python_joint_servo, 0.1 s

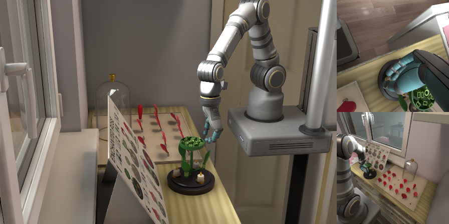R joints -17 15 27 112 -3 52 -68, 330 233 134, 22 -48 -85, -32 79 -53, 11, tips 12 28 105, 17 51 105, 3 51 105. Torso joints 587. Base. Camera 626 1455 711, -13 -92 -37, -99 13 1
arm.servo_j([-0.303, 0.263, 0.463, 1.956, -0.046, 0.899, -1.195])
arm.gripper.move(0.011)
arm.move_thumb(0.012, 0.028, 0.105)
arm.move_index(0.017, 0.051, 0.105)
arm.move_middle(0.003, 0.051, 0.105)
torso.move(0.587)
base.move(0.000, 0.000, 0.000)

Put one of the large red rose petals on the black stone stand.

arm.servo_j([-0.316, 0.237, 0.386, 1.988, -0.052, 0.877, -0.873])
arm.move_middle(0.003, 0.052, 0.105)
